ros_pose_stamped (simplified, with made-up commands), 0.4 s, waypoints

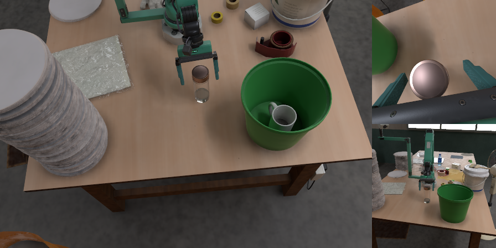R 350 47 131, 53 7 -85, 1 -100 -8, 110. Camera 1012 26 1082, -46 -4 -89, 7 99 -8
pose: {position: {x: 0.3499, y: 0.0466, z: 0.1310}, orientation: {x: -0.961, y: 0.007, z: -0.273, w: 0.038}}
gripper: {position: 0.1096}

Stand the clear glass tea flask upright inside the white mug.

pose: {position: {x: 0.3540, y: 0.0460, z: 0.1160}, orientation: {x: -0.961, y: 0.007, z: -0.274, w: 0.039}}
